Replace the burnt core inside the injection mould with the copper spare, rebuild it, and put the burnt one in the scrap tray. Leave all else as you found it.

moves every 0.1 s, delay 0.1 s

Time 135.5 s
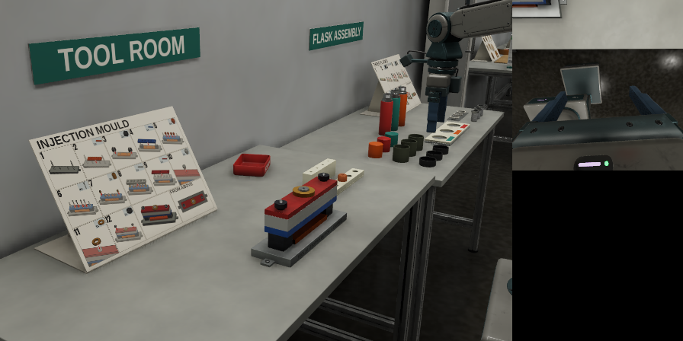C518 R608581575500600501546500589110e651514498

hold
B505500500
B518500500
B534500500
B546500500
B550500500
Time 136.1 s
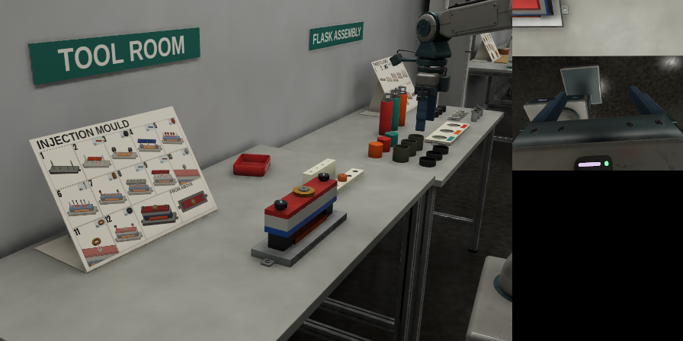C518 R600581579499600501546500589110e645514501

B545500500
B532500500
B514500500
hold
hold
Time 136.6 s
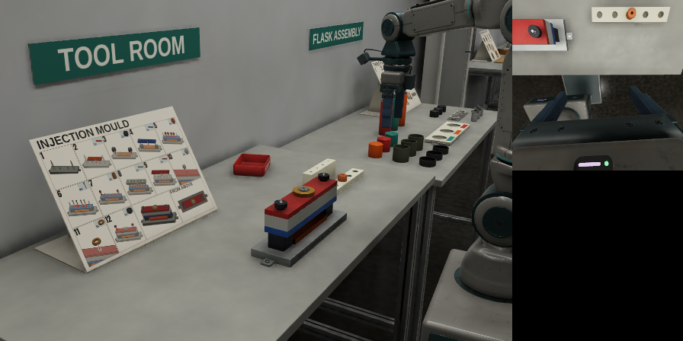C518 R585581587500600500546500589110e627514510

hold
hold
hold
R494503497500514500460
R486506494500529500460
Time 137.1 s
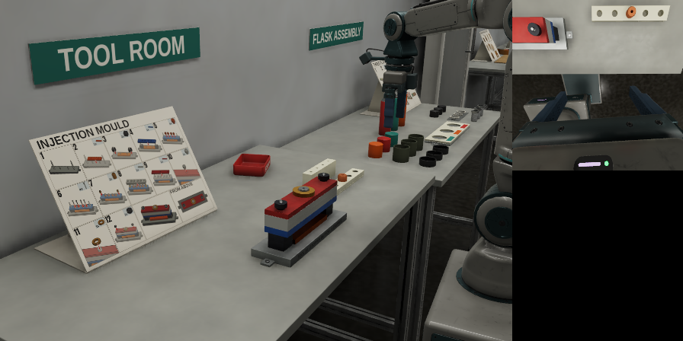C518 R586581586500600501547500588105e628514510

R479509492500542500460
R476510490500549500478
R474511489500554500500
R473511489500556500500
R473511489500556500500
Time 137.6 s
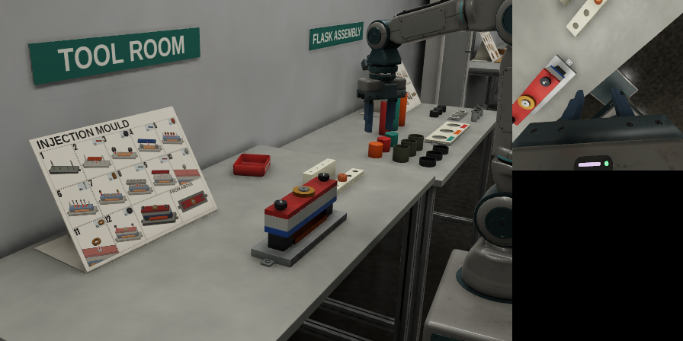C518 R574586582500600501597500525048e625514511

R473511489500556500500
R474511489500556500500
R474511489500556500500
R473511489500556500500
R473511489500556500500
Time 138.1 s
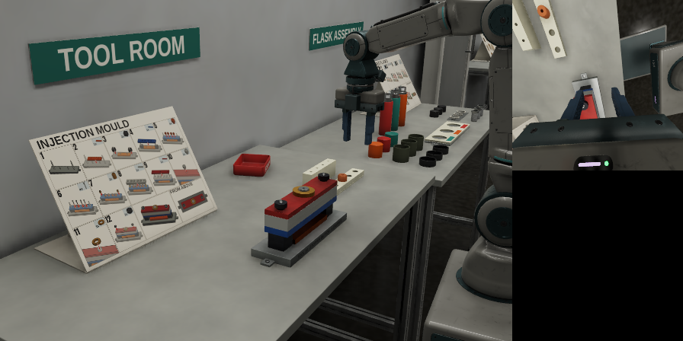C518 R560592576500600500572500431048e619515513

R473511489501556500500
R474511490501555500500
R474511489501554500500
R476511490500551500500
R483507493500537500500
